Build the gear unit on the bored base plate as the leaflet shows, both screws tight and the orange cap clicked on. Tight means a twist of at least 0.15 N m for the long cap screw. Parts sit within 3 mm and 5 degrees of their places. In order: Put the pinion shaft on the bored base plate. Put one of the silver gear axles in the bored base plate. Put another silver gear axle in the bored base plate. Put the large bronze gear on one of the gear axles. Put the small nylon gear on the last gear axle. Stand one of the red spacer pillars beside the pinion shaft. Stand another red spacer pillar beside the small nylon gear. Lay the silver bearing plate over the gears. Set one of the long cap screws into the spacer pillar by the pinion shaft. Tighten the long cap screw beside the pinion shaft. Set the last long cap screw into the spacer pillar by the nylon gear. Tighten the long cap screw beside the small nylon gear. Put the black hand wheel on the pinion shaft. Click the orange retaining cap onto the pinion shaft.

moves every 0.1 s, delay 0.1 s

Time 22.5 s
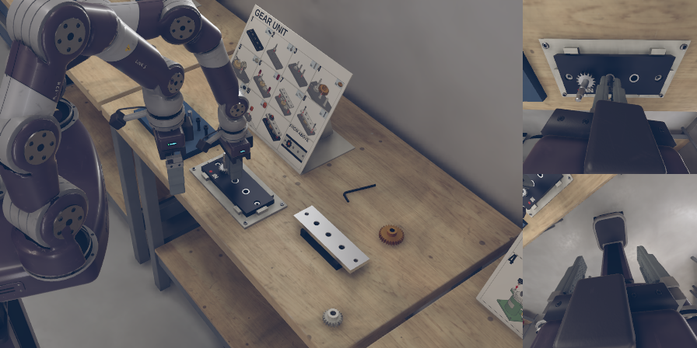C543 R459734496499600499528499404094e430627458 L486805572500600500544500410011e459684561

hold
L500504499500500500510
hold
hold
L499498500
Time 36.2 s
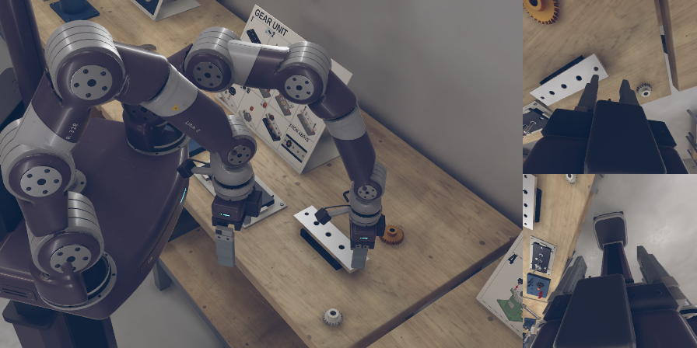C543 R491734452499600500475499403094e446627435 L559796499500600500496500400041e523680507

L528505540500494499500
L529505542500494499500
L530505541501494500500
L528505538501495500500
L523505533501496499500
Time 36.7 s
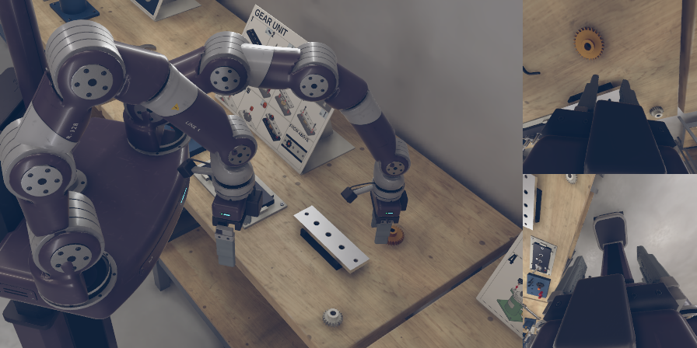C543 R491734453499600500475499403094e446627435 L574799521499600499506500400041e528691521

L516507523501496499500
L510508513
L504507506500499499500
L501504502
hold
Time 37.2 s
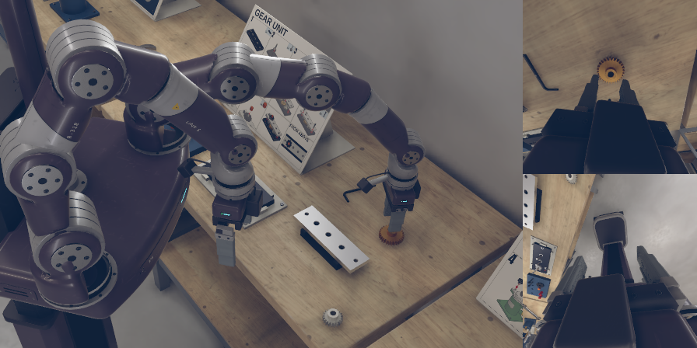C543 R491734453499600499475499403094e446627435 L581803530499600500510500401041e529699525

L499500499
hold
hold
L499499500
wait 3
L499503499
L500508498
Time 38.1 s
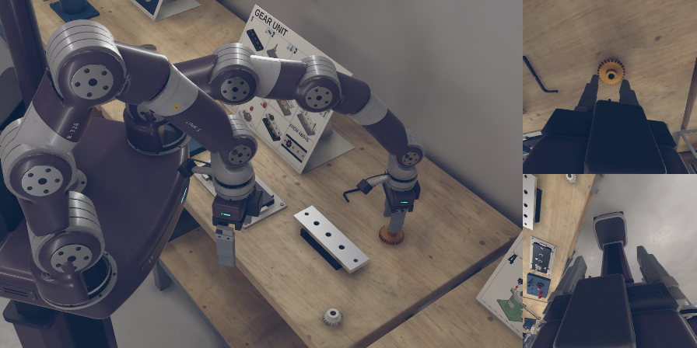C543 R491734453499600499475499403094e446627435 L581803530500600500511500401041e529700525

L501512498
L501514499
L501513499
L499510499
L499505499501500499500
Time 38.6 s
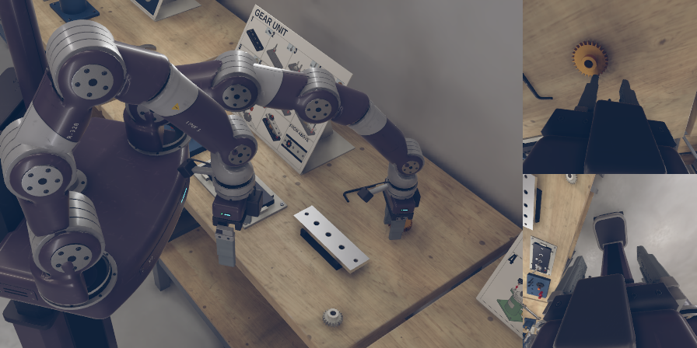C543 R491734453499600499475499403094e446627435 L582810530500600500511500401041e529707525

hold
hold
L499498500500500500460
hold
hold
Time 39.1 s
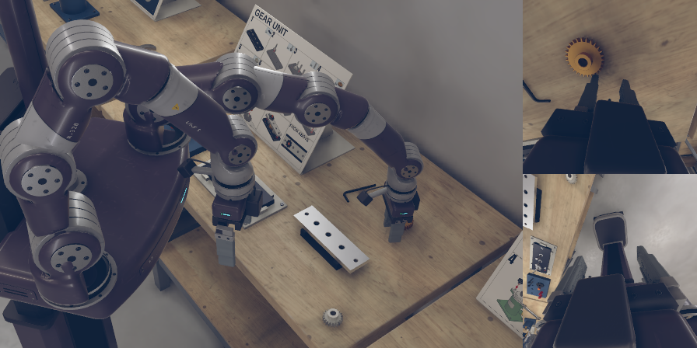C543 R491734453499600499475499403094e446627435 L582812530500600500511500401039e529709525

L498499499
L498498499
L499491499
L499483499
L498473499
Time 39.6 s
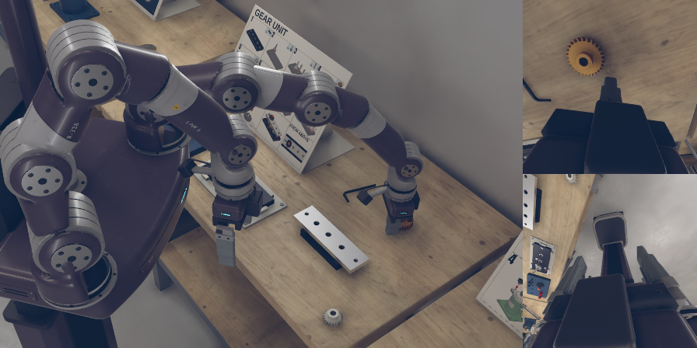C543 R491734453499600499475499403094e446627435 L582809530500600500511500401000e529705525

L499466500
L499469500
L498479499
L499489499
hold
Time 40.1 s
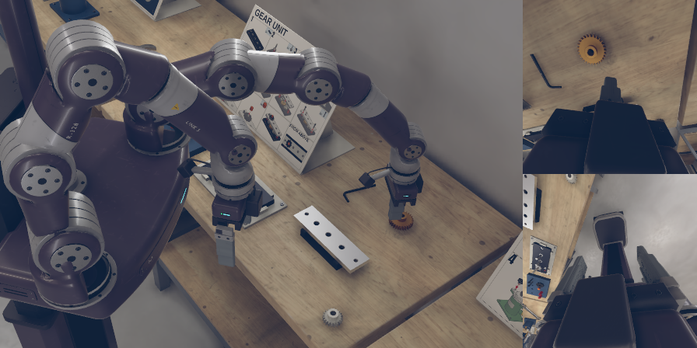C543 R491734453499600499475499403094e446627435 L582797530500600500511500401000e529694525

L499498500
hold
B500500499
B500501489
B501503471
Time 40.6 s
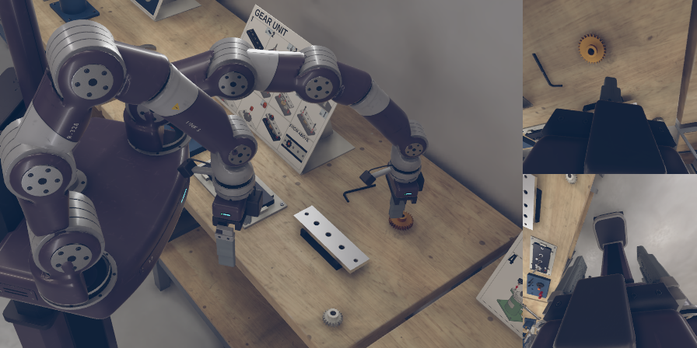C543 R491734452499600499475499403094e446627435 L582796529500600500510500401000e529693525

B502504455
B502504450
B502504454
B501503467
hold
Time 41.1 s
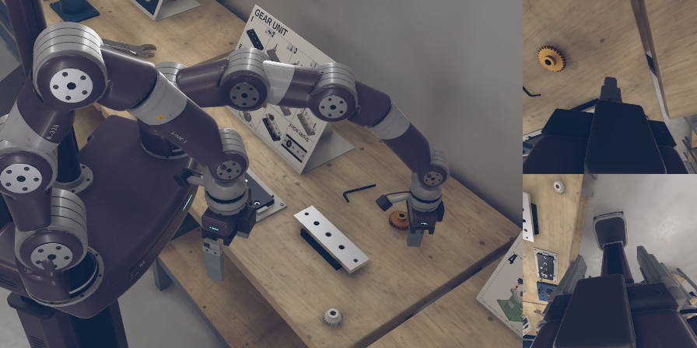C543 R488734444499600500460499408094e441627434 L590796506500600500495500400000e536694511

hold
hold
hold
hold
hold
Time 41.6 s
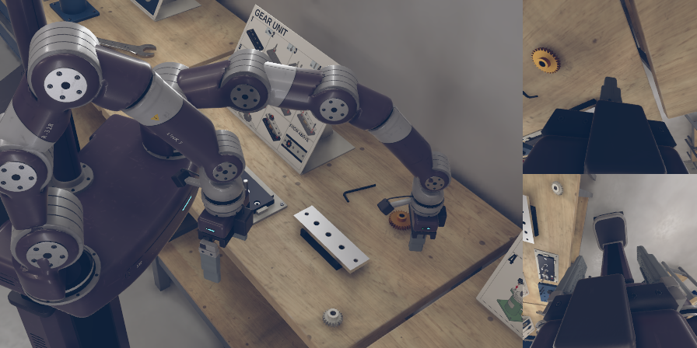C543 R487734444499600500459499409094e440627434 L590796504500600500494500400000e537693508

hold
hold
L498499507500499500540
L498500516500498500500
L499502529500496500500
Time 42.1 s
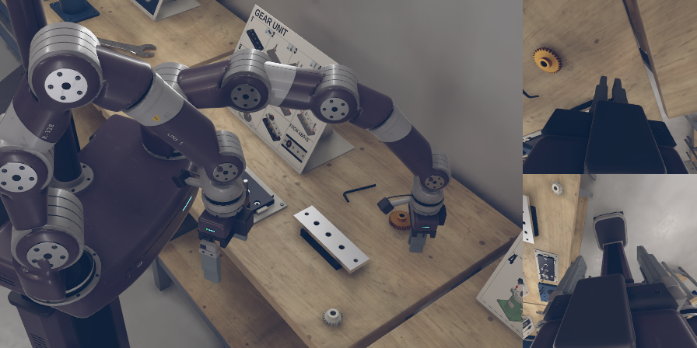C543 R488734443499600500459499409094e440627434 L590796507500600500495500400040e537693510

L499504539500495500500
L498505547500494500500
L497504550500493499500
L498505548500493499500
L498506543500494500500
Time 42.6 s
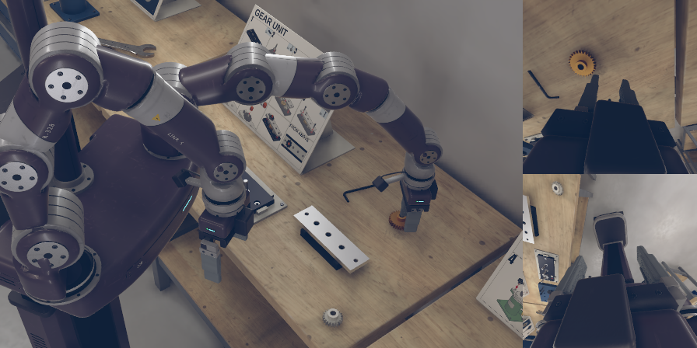C543 R488734444499600500459499409094e440627434 L589799529500600499505499400040e537695521

L498507531501496500500
L498508519501498500500
L499507509
L499504503
L499501500
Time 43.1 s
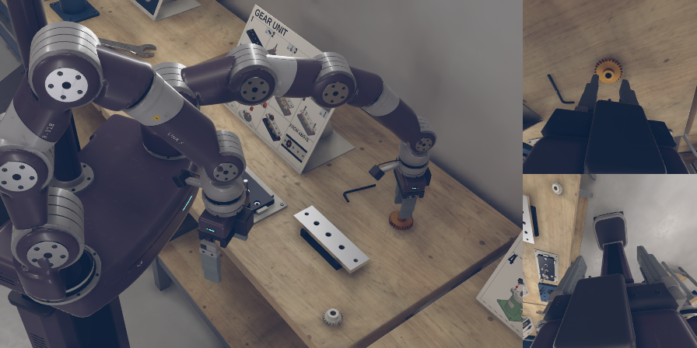C543 R488734443499600500459499409094e440627434 L589803541500600500510500401040e536701530

hold
L499499499
hold
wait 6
L499503500500499500500
L499507501
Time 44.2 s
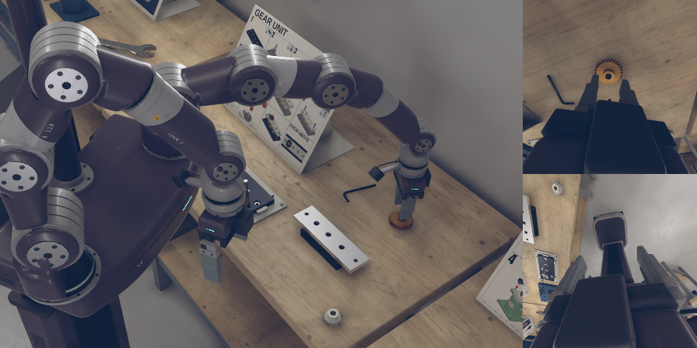C543 R488734443499600500459499409094e440627434 L589804541500600500510500401040e536701530

L500511501
L500514501
L500513501
L499509500
L499504499
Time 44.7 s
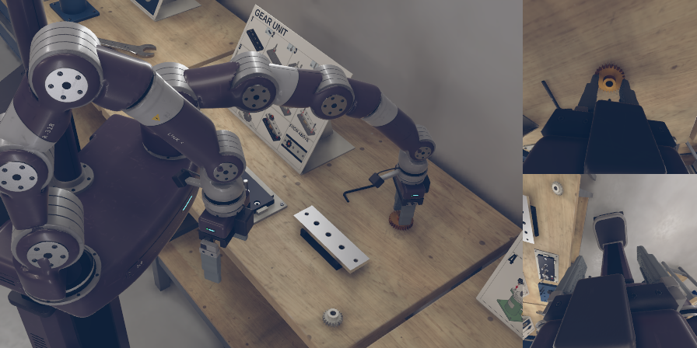C543 R488734444499600500459499409094e440627434 L589810542499600500511500401040e536710531

hold
hold
L498499500500500499460
hold
hold
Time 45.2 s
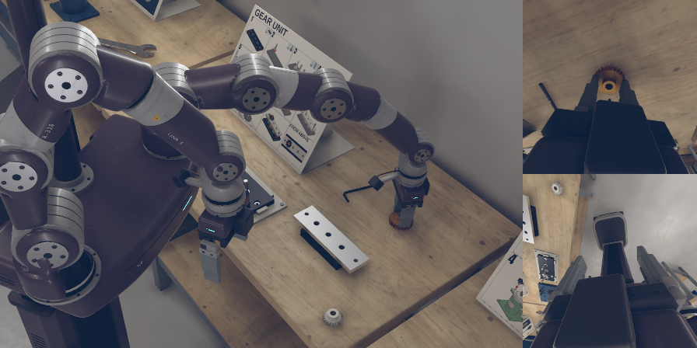C543 R488734443499600500459499409094e440627434 L589812542500600500511500401023e536710531

hold
L499497500
L499491500
L499482500
L499471499
L498465499
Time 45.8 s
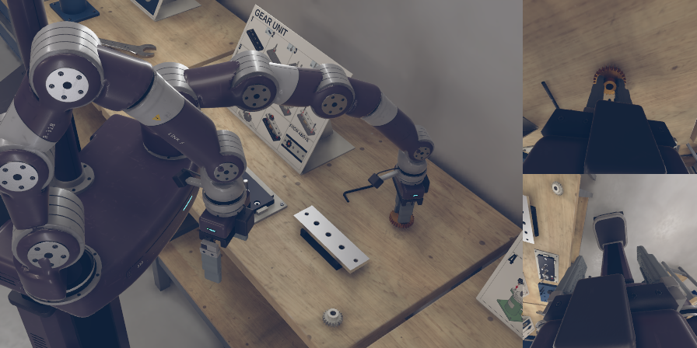C543 R488734444499600500459499409094e440627434 L589809542501600500511500401023e536706531

L499468499
L498477499
L498488500
L499495500
hold
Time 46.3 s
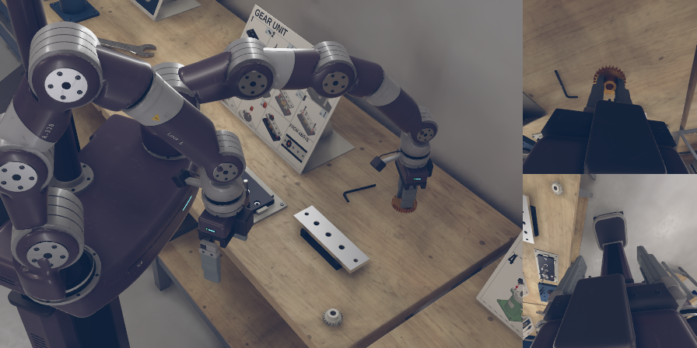C543 R488734443499600500459499409094e440627434 L589796542500600500511500401023e536695531

hold
B499499501
B493495505
B482487514
B470477524
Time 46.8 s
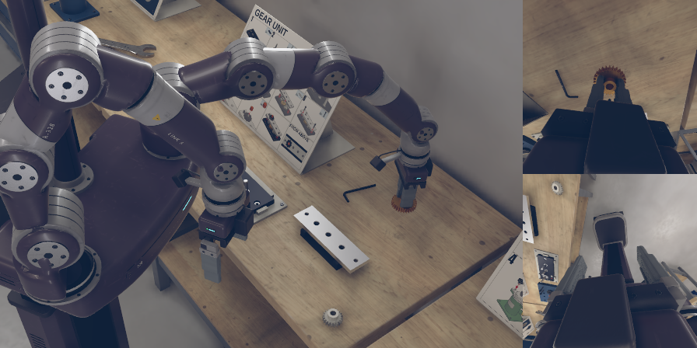C543 R487735444499600500460499409094e439627434 L588797542500600500511500401023e534695531

B461469532
B456465536
B455465537
L501499499 B459468534
B467474527
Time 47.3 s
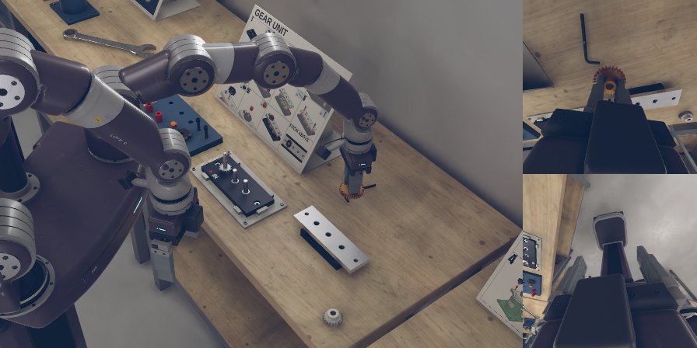C543 R462734444499600500471499404094e416627427 L550795554501600500524500403023e497695537

B479483518
hold
hold
hold
hold
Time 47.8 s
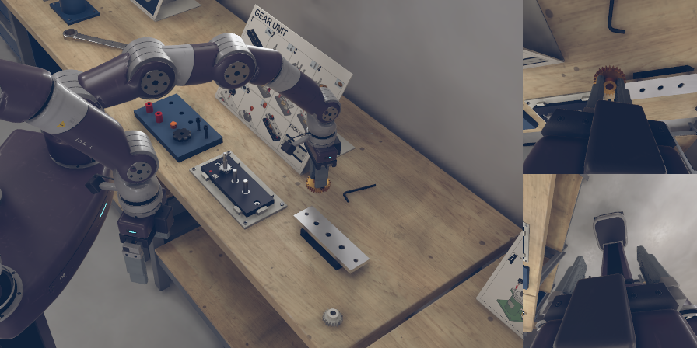C543 R455734443499600500476499403094e411627425 L538796557501600500528500404023e488695537

hold
hold
hold
hold
hold
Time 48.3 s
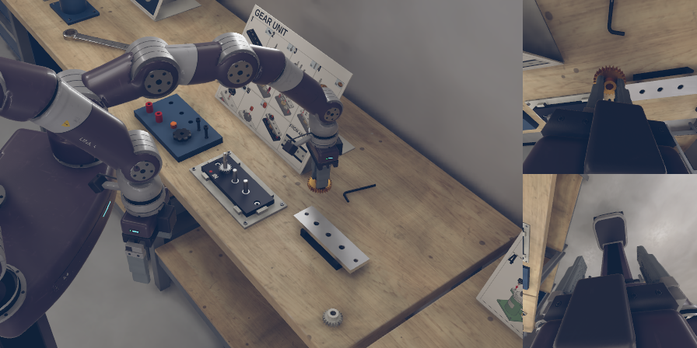C543 R456734443499600500475499403094e411627425 L539796557501600500528500404023e488694537

hold
L497497500
L491495501
L484494503
L474492506
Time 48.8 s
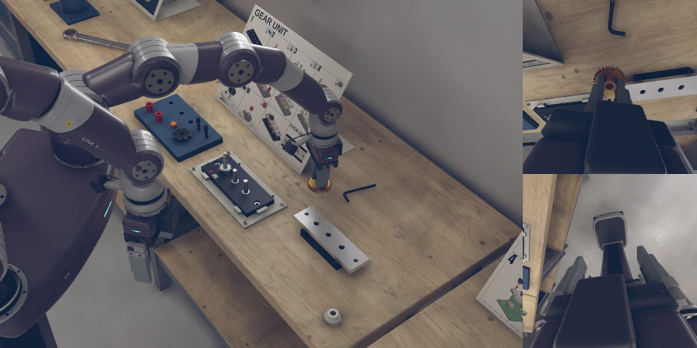C543 R456734443499600499475499403094e411627425 L538796558501600500528500404023e488693538

L464490509
L456488512
L452487513
L450487513
L450487513
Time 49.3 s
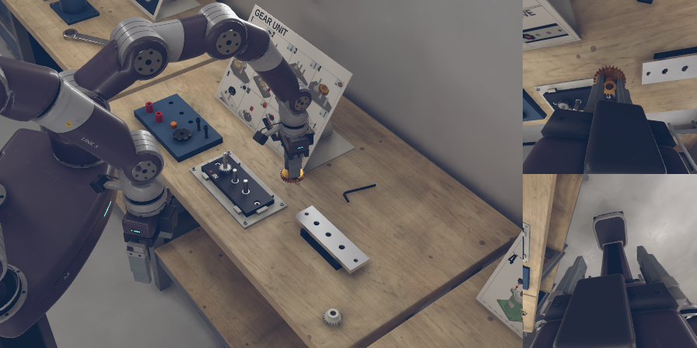C543 R456734443499600499475499403094e411627425 L520792563501600500528500404023e481679543

L450487514
L452488514
L455489512
L460492510
L472497507
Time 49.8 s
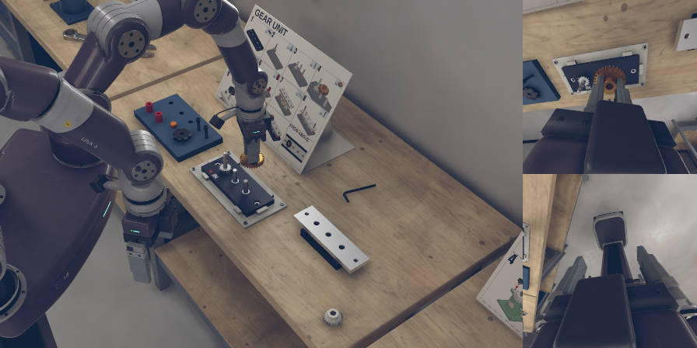C543 R456734443499600499475499403094e411627425 L493786570501600500528500404023e466665551

L482502504
L491503502
L495503500
hold
hold
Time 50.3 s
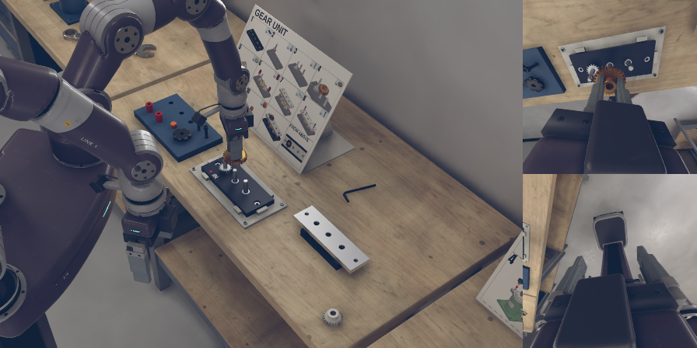C543 R456734443499600499475499403094e411627425 L486787572500600500528500404023e464666553

L499498499
hold
hold
L499502499500497500500
L498507499500495501500
L499513499501496500500
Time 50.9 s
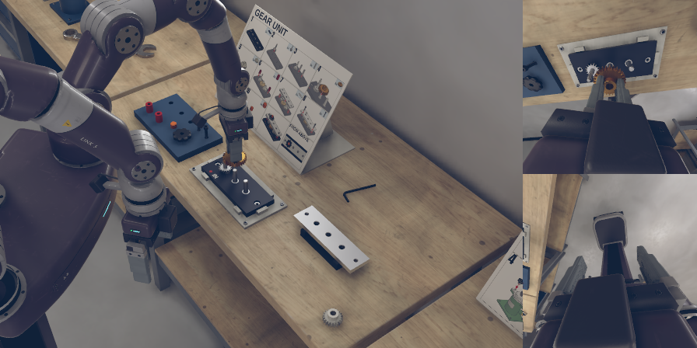C543 R456734443499600499475499403094e411627425 L486789572500600500531500405023e465667553

L499516499
L499514499
L499510499500500500500
L499508499
L498509499
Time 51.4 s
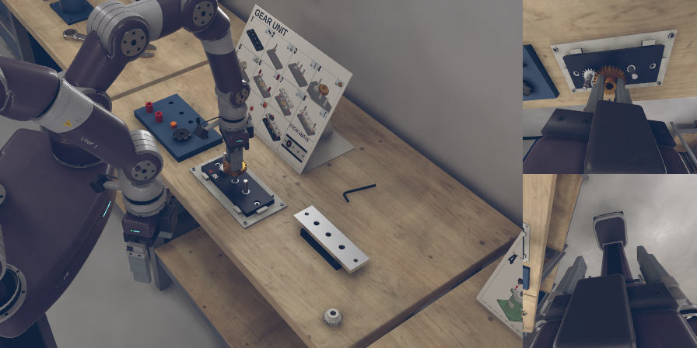C543 R456734443499600499475499403094e411627425 L486796572500600500533500406023e467673554

L499511500
L499513499
L499512499
L499510499
L499509499
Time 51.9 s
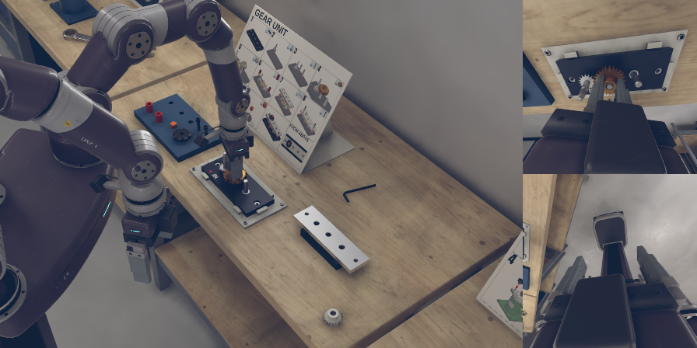C543 R456734443499600499475499403094e411627425 L486804572500600500533500406023e469681556

L499507499
L499504499
hold
hold
hold
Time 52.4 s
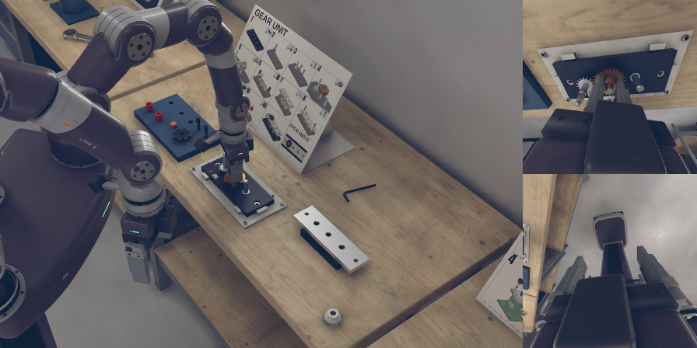C543 R456734443499600499475499403094e411627425 L486806572500600500533500406023e469682556

L499503499500500500510
hold
hold
L498502499
L498498499
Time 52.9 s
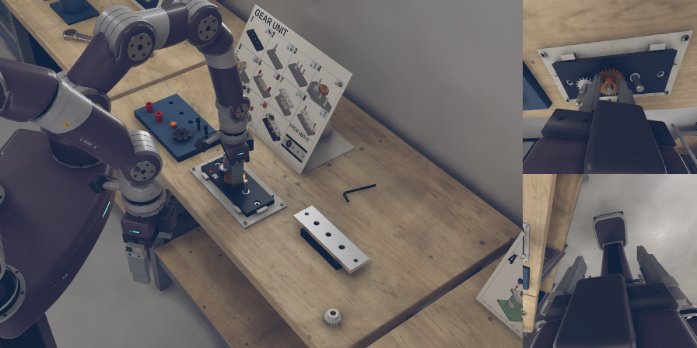C543 R456734443499600499475499403094e411627425 L486806572500600500533500406032e469683556

L498490499
L499478499
L500467497
L503468489
L509478479500501500500
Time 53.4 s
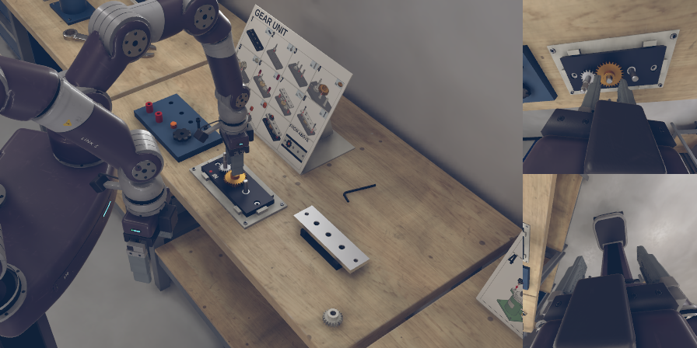C543 R456734443499600499475499403094e411627425 L486796571500600501533500406033e468675555

L515490468
L521498458
L525502452499501500507
L525503450
L525503450
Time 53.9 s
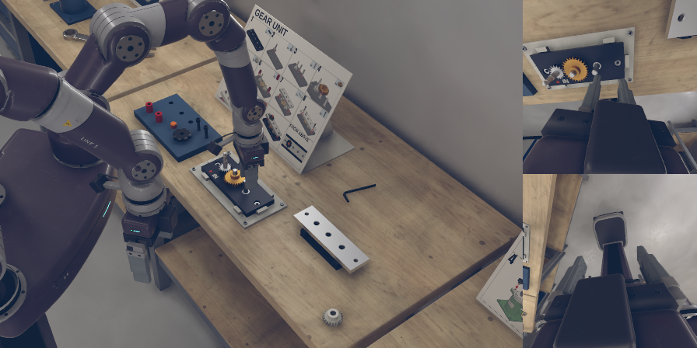C543 R456734443499600499475499403094e411627425 L498794550500600500531501405040e476671538

L525503449500501500500
L525503449
L525503449
L525503449499501499500
L525503450
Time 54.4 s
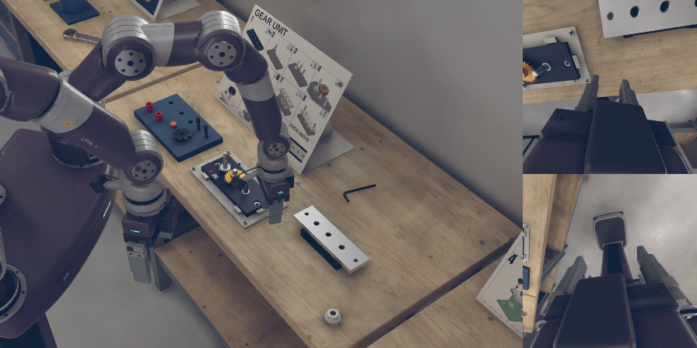C543 R456734443499600499475499403094e411627426 L511796526499600501531501405040e483673522

L525503450
L526502449
L525503449499501499500
L526503449
L526503450499501499500
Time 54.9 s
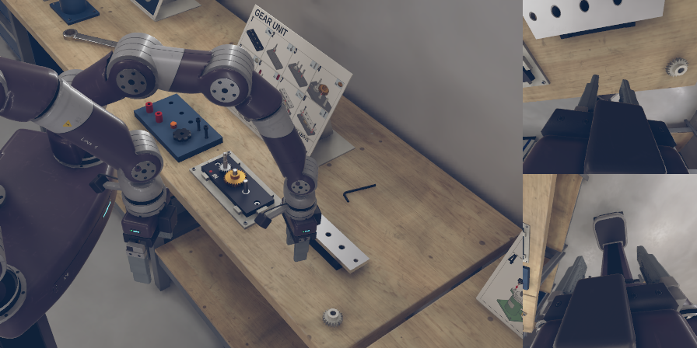C543 R456734443499600499475499403094e411627425 L525798500500600501529501404040e488680504

L526503449
L525503450
L523503453499501499500
L519505461
L514507472
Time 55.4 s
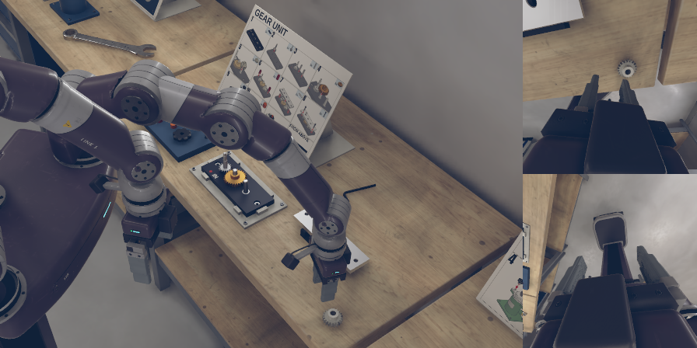C543 R456734443499600499475499403094e411627425 L538800475500600501528501404040e490692489

L508508484
L504507492
L501504498
L500501500
hold
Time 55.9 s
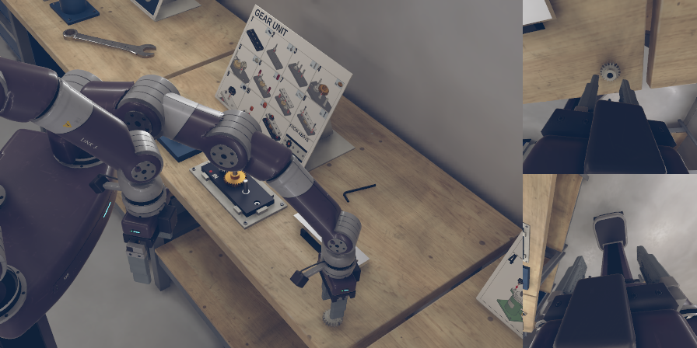C543 R456734443499600499475499403094e411627425 L542803469500600500528500404040e490702485

L499500500
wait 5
L499499501
hold
hold
hold
L500504500
L501509501
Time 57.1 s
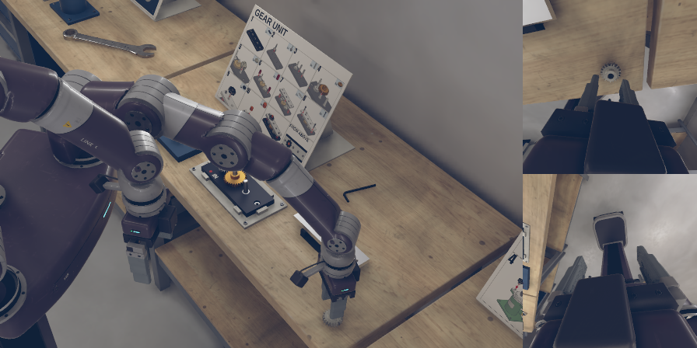C543 R456734443499600500475499403094e411627425 L542804469500600500528500404040e490703485

L501513501
L501514501499500501500
L501513500
L500510500
L499505500500501499500
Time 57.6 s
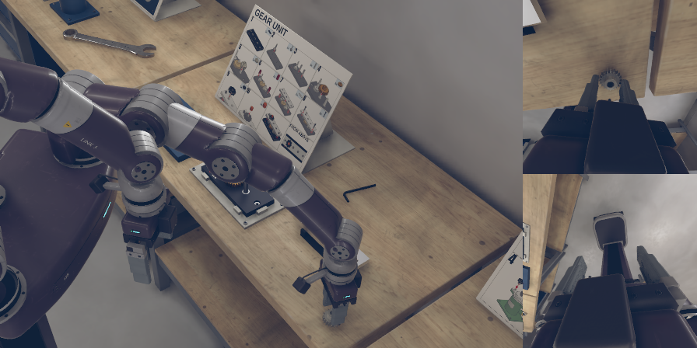C543 R456734443499600500475499403094e411627425 L543810470499600499528500404040e490711486

hold
hold
L499499500500500500460
hold
hold
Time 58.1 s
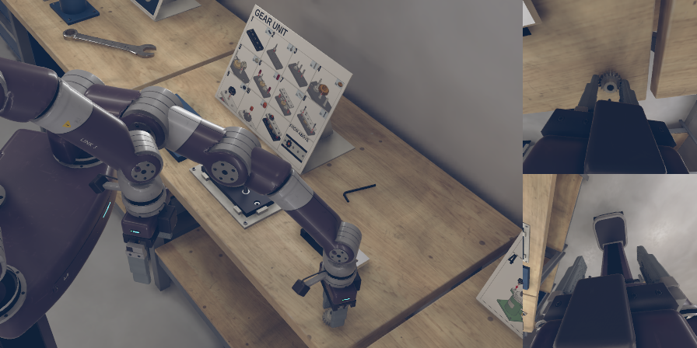C543 R456734443499600500475499403094e411627425 L543812470500600500527500404028e490712486

hold
L499498500
L498492501
L497485504
L491481515
L484482527
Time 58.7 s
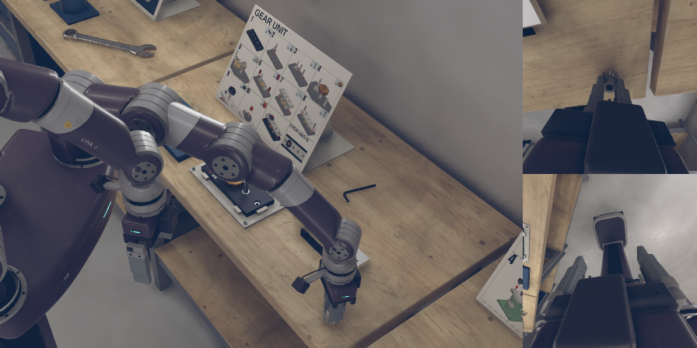C543 R456734443499600500475499403094e411627425 L542809470500600499527499404023e490708486

L478485539
L475489547
L474491550
L473491550
L473491550
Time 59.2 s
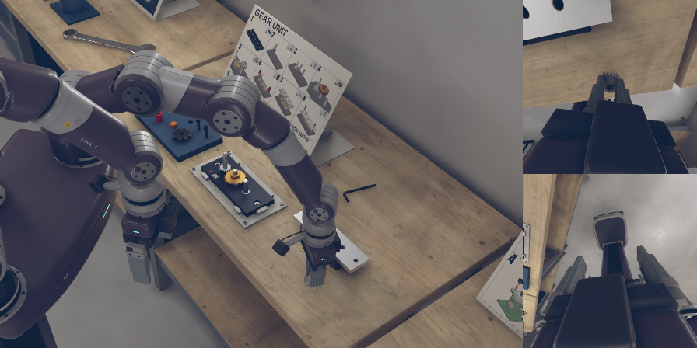C543 R456734443499600500475499403094e411627425 L532802490500600499527499404023e490689497

L473491549501499500500
L474491549
L473491550
L473491550
L474491549
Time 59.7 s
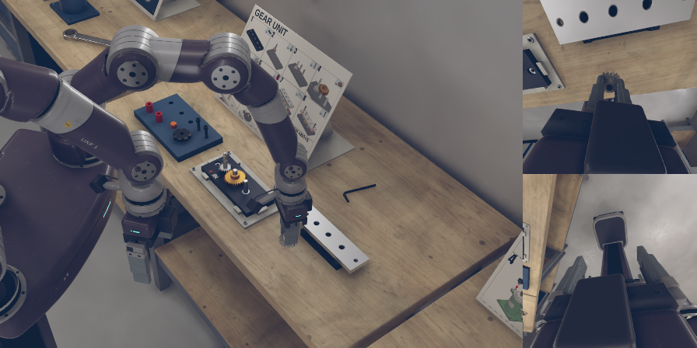C543 R456734443499600500475499403094e411627425 L518798516501600499528499404023e486678514

L474491549
L474491549
L473491549
L474491549
L475492547
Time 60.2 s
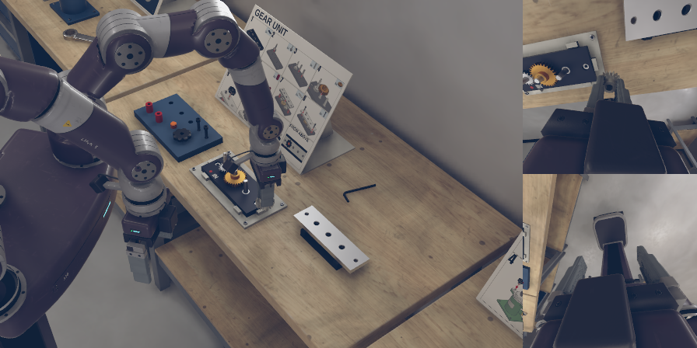C543 R456734443499600500475499403094e411627425 L504794542501600499528499404023e478671532

L476493544
L481497533
L487502522
L493505512
L497504505
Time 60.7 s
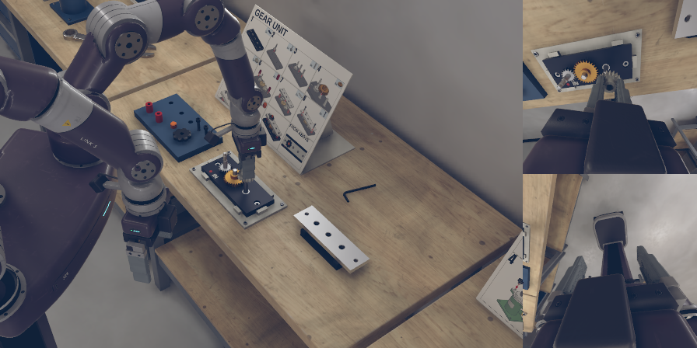C543 R456734443499600499475499403094e411627425 L494792561500600499528499404023e471670546

L499502501
hold
hold
L499499500
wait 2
L499499499
